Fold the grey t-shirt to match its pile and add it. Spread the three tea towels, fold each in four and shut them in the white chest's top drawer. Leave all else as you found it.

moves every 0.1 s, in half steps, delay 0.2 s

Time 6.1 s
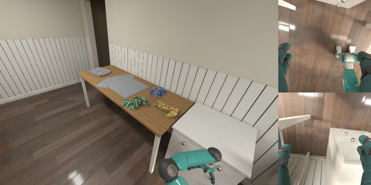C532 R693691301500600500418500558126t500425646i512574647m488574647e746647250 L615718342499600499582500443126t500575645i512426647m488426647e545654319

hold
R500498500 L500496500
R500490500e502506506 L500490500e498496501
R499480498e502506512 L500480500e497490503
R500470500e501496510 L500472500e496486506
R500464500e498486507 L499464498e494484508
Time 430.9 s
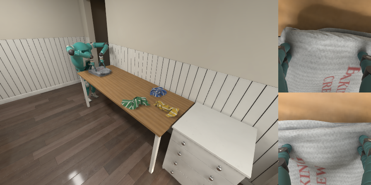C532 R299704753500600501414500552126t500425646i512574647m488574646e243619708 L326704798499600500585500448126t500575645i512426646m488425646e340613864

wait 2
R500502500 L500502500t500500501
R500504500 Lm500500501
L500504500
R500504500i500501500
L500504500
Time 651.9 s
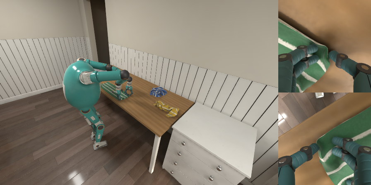C532 R447717552498600505468494594024t500480643i512522645m488521645e473611496 L474718576495600501596505473020t500518643i512479645m488481645e412635602

Lt500502501
R501506498t500497501i500500501m500502501 Lt500503501i500500501
Rt500495501i500503501m500504501 Lt500505502i500498501m500496501
Rt500493501i500504501m500505501 Lt500507502i500497501m500495501
R501504498t500493501i500505500 Lt500508502i500496501m500495501
Rt500492501i500505500m500505500 L500506500t500509502i500496501m500495501
Rt500493501i500505500m500505500 Lt500509502i500496501
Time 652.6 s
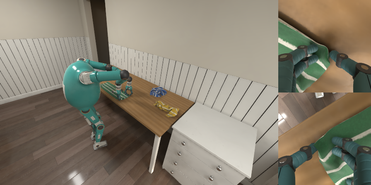C532 R447717552498600505467494594028t500478644i512523646m488523646e473611496 L474718576495600501596505473023t500519644i512479646m488479646e412635602

Rt500493502i500504501 L500506500t500509502i500496501m500496501
Rt500498502i500499501m500499501 L500504500t500504501i500498500m500498500
Rt500502500i500497500m500496500 Lt500498500i500502500m500502500
Rt500508498i500493498m500492498 Lt500493499i500506499m500506499
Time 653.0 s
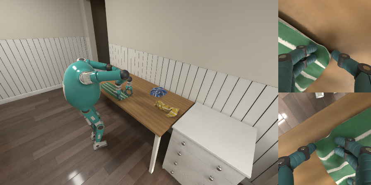C532 R447717552498600505467495594036t500475645i512527646m488527646e473611496 L474717576495600501596505472030t500523645i512476646m488476647e412635602

Rt500513496i500489497m500489497 L500506500t500488497i500510498m500510498
Lt500488496i500510497m500509497
Rt500508498i500492499m500493499 Lt500491497i500509498m500508498
R500504500i500494499m500495499 Lt500496499
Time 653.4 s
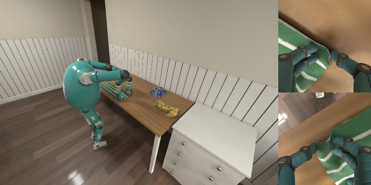C532 R447717552498600505467495594023t500482643i512522645m488521645e473611496 L474718575495600501596505472020t500517644i512480646m488480646e412635602

Rt500501501i500497500m500498500 L502504501t500501502i500503501m500501501
Rt500498502i500499501m500500501 L500506500t500503503i500501501m500499502
R499506497t500497502i500500501 Lt500503502m500498501
Rt500497502i500501502m500501502 L500508500t500502501
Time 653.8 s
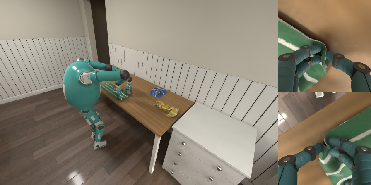C532 R447717552499600505468494594009t500489642i512516644m488514644e473611496 L474718575495600501596505472008t500511643i512485645m488487645e412635602

Rt500497502m500502502 Li500500501m500498501
Lt500502501
Rt500497501i500502501 Lt500503501i500499501m500498501
R499506497t500497501m500503501 L502506501t500504502m500499502
Rt500501500i500500501m500500501 Lt500500501i500500501m500499501
Rt500504499i500497500m500498500 Lt500496499i500503500m500502500
R500504500t500508498i500494499m500495499 Lt500493498i500505499m500504499
Rt500508497i500493498m500494498 L500506500t500493497i500506498m500505498
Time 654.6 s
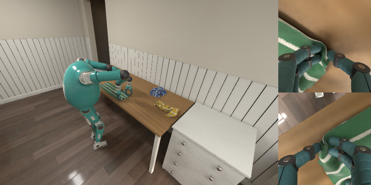C532 R447717552499600506468494594013t500486644i512516645m488515645e473611496 L474718575495600501596505472010t500513644i512485646m488486646e412636601

Rt500508497i500493498m500493498 L502504501t500493497i500508498m500507498
R500504496t500506498i500493498m500493498 Lt500494498i500508498
hold
R499506497i500493498m500493498 Lm500504499
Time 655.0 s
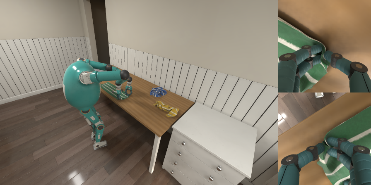C532 R447717552498600506468494594002t500493642i512512645m488512645e473611496 L474718575495600501596505472001t500507642i512487645m488490644e412636602

Rt500505498 L501506503t500494498i500508498m500505499
Rm500493498
hold
Rm500493498 Li500509498m500506498
Lt500493497
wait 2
R499500497 L502500501
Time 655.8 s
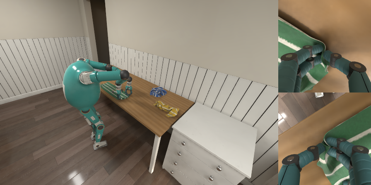C532 R447717552499600506467494594000t500494642i512511645m488511645e473611496 L474718575495600501596505473000t500506643i512489646m488492645e412635602

R499494497 L499492502501502498500i500509497
R500482500498498503500i500494498 L498480503504504498500m500506498
R500472504t500505498m500493497 L495468504504504498500t500493497
R499468506497496501500t500505498m500493497 L492464502501504498500
R497468505497496501500 L491466504500504500500t500493497m500507498
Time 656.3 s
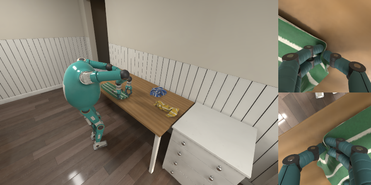C532 R447715552497600505467495594000t500495642i512509644m488510645e473609495 L474715576496600503596505471000t500505643i512491645m488492645e412631605

R493466508499496502500 L491468507499504502500
R490470508500496500500t500505498i500495498 L491470507499504502500i500507498
R491478507 L492478505
R494484506500498500500 L495486504500502500500t500492496
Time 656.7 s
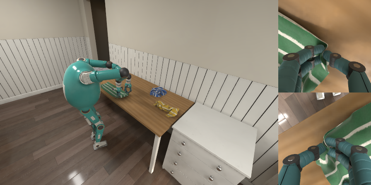C532 R446708553497600504465495593000t500495642i512509644m488510645e472605495 L472708577496600503595504469000t500505643i512492645m488492645e412627609

L497494501i500507497m500507497
hold
hold
hold
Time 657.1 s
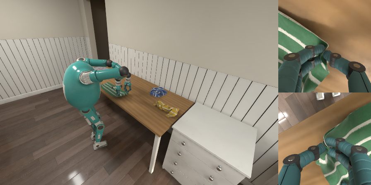C532 R445704554497600504463495593000t500495642i512509644m488510645e472603496 L471704578496600503594505467000t500505643i512492645m488492645e411624612

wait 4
R498502499
hold
hold
hold
R497488505 L495488504500502500500
R492476509500498500500 L490476508
R487464513502496501500e491474507 L486464515498504499500
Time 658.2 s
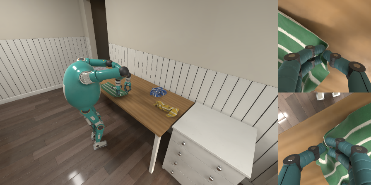C532 R445704554497600504463495593000t500495642i512509644m488510645e472602496 L471704578496600503594505467000t500505643i512492645m488492645e411623613

R483460518501494503500 L481460516497506498500
R481454524499494502500 L478456522497506498500
R478456524500494500500 L474456524498506499500
R476458525502494501500 L473458526498506499500
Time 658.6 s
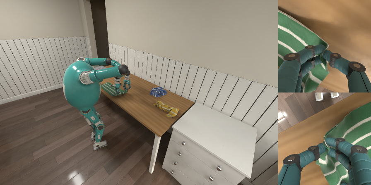C532 R442698557496600504461495592000t500495642i512509644m488510645e470598497 L468697580497600502593503464000t500505643i512492645m488492645e409618618

R475458527502492501500 L473458526498506499500
R474462528499492502500 L472462527497506498500
R471464529499492502500 L468466530498508496500
R469468533502490501500 L466468533498510496500
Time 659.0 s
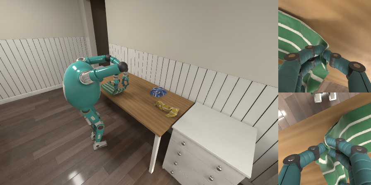C532 R437687563496600505455494589000t500495642i512509644m488509645e468592502 L462687586499600501591501459000t500505643i512492645m488492645e403609631

R466470533503490499500e486478536 L465468535498510499500
R466472533500490500500 L464470537498510499500
R465474535500490500500 L461474537497512498500
R464478537502490501500 L461478537497512498500
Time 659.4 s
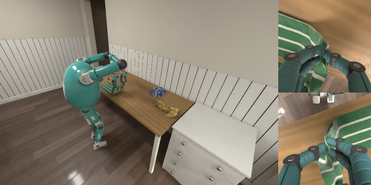C532 R429680570495600505449493586000t500495642i512509644m488509645e465588510 L454680593501600499588498453000t500505643i512492645m488492645e396604642

R464480537502490501500 L461482537497510498500
R464482537502490501500 L461484537498510496500
R462484536503488499500 L460484539498512496500
R461486537503488499500e476490544 L459486541498512496500e448486536
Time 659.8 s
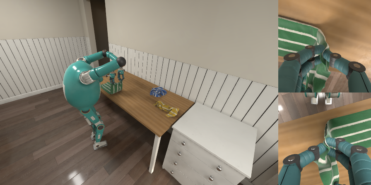C532 R422675578494600505443493582000t500495642i512509644m488509645e462587518 L446675602504600496584495446000t500505643i512492645m488492645e386601652

R460488539500488500500 L458488540498512496500
R462490540500488500500 L458490540499512497500
R461494537502488501500 L459496541498512499500
R463494538502488501500 L459496541498510496500
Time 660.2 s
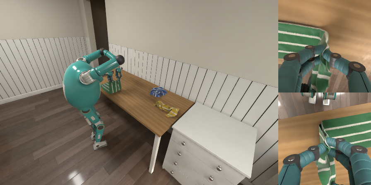C532 R413672586494600505436493576000t500495642i512509644m488509645e457586528 L437672610507600494578491439000t500505643i512492645m488492645e374599660

R462496540503488499500 L459498541498510496500
R460500539503490499500 L456500542498512496500
R460504539502490501500e469504544 L458504540498512496500
R460506539502488501500 L459504541498512496500
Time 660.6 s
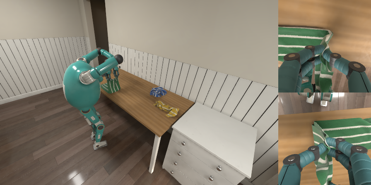C532 R405671595494600506429492570000t500495642i512509644m488509645e452587537 L428671619509599492573488433000t500505643i512492645m488492645e361599667

R460506539503488499500 L458506543499512497500
R463506538503488499500m500493498 L458508540500512496500
R463508538500488500500 L458510540499512495500
R461512537500488500500t500505498 L460512539498512496500e436500510
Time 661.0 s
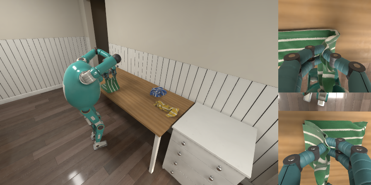C532 R396673603494600506423491564000t500495642i512509644m488509645e445589546 L419672628511599489566485426000t500505643i512492645m488492645e347601671

R461514537503490499500i500494499m500493497 L460514539498510496500e441496505
R464516537503490499500t500506498 L462516540500510496500e441504505
R464520537502490501500i500494498 L460520539500510496500e440508503
R465526535502490501500t500507497m500492497 L461526537499510495500e444506499
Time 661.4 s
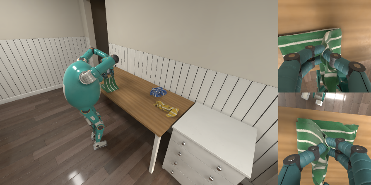C532 R389675610493600506419491558000t500495642i512508645m488509646e440592553 L411675635513598487560482422000t500505643i512492645m488492645e337601673

R465528535503490499500i500494497 L461528537498512496500
R466530533503490499500 L464530537499510497500
R467532532503490499500 L466532533500508496500
R470534531501490498500 L466536533500508496500
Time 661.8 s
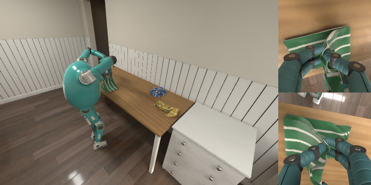C532 R381680618493599507415490551000t500495643i512508645m488509646e432598560 L403680643515598485552479417000t500505643i512492645m488492645e325602673

R470538531500492500500e461530526 L467538532499510497500
R471542529502492501500 L470542531499508497500
R476544525503492499500 L474544528500508496500
R480546521503492499500 L477546523500506496500
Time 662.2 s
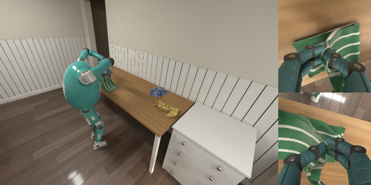C532 R373689626492599507411490544000t500495643i512508645m488509646e422607567 L395689651517597483545477414000t500505643i512492645m488492645e315604672

R483548518 L480548518499506497500
R485550514500496500500 L484550516
R487552513500496500500 L487552513501502498500
R491550511e477532507 L489550510501502498500
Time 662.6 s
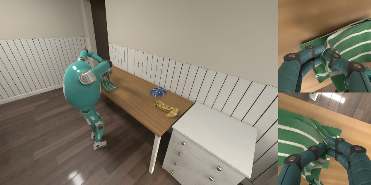C532 R368699630492599507409490540000t500495643i512508645m488509646e416615570 L390699656519596481540475412000t500505643i512492645m488492645e313607672

R494544506502498501500 L493544508501502498500
R498534503 L495536504
R498526503500498500500 L497526501500502500500
R499514502 L499514502
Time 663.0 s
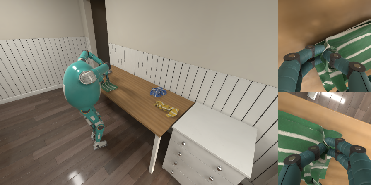C532 R367709632492599507408489538000t500495643i512508645m488509646e413622572 L388709658519596481539475411000t500505643i512492645m488492645e315611673

hold
hold
hold
hold
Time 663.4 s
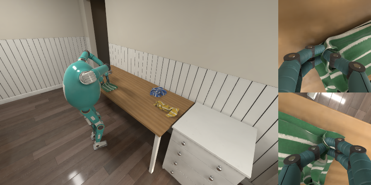C532 R366712632492599507408490537000t500495643i512508645m488509646e412624572 L388712658519596481538475411000t500505643i512492645m488492645e315612673

hold
L501498498
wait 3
E508500
E532500
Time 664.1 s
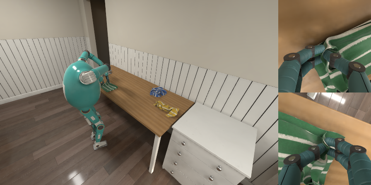C532 R366712632492599507408490537000t500495643i512508645m488509646e412624572 L388712658519596481538475411000t500505643i512492645m488492645e315612673

E565500
E596500
E613500
E610500
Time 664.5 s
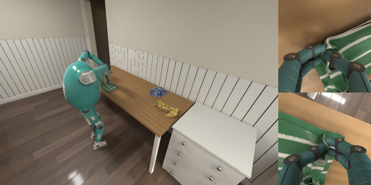C532 R366712632492599507408490537000t500495643i512508645m488509646e412624572 L388712658519596481538475411000t500505643i512492645m488492645e315612673

E589500
E554500
hold
hold
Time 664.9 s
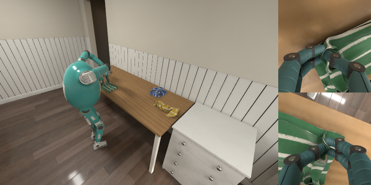C532 R366712632492599507408490537000t500495643i512508645m488509646e412624572 L388712658519596481538475411000t500505643i512492645m488492645e315612673

hold
hold
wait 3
R504500499 L506500498 B500501501
R509500496500502500500 L511500496 B499502503
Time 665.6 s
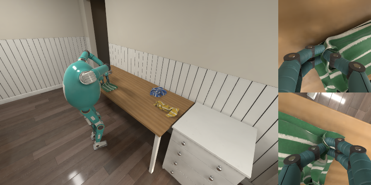C532 R366712632492599507408490537000t500495643i512508645m488509646e412624572 L388712658519596481538475411000t500505643i512492645m488492645e315612673

R514500492 L517500494500502500500 B498504505
R520500490500502500500 L520500490500504500500 B497506507
R524500489499504498500 L527500486500504500500e527502505 B497508508
R527500486499504498500 L532500482500504500500e532502505 B496510510
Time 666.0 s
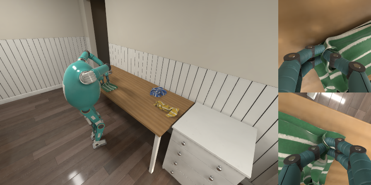C532 R367712632492599507408489537000t500495643i512508645m488509646e413623573 L388712658519596481538475411000t500505643i512492645m488492645e315613674

R532500484500504500500 L537500480500504500500 B496511512
R536502483500506500500 L538502480500504500500 B495512513
R538500481500506500500 L543498479499506498500 B495512514
R541500478500506500500e538482487 L548498473499506498500 B495513515
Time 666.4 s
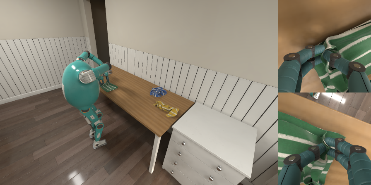C532 R367712632492599508408490538000t500495643i512508645m488509646e415620576 L388712658519596481538475411000t500505643i512492645m488492645e314614677

R543500478500506500500e537480486 L550500473500506500500 B494514515
R546498480500506500500e539484484 L551500474500506500500 B494515516
R544498479498506501500e539486482 L550498473500506500500 B494515516
R543502475498506501500 L551500473500506500500 B494515516
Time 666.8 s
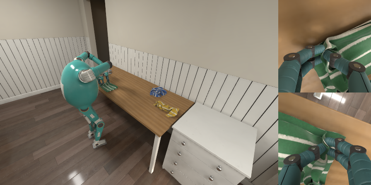C532 R367712632492599508408490538000t500495643i512508645m488509646e416617578 L388712658519596481538475411000t500505643i512492645m488492645e313617679

R545502475500506500500 L551500474500506500500 B494515516
R544500478500506500500 L551500472500506500500 B494515516
R542500479500506500500 L547500474500506500500 B494514515
R539500481500506500500 L544500478500506500500 B495513514
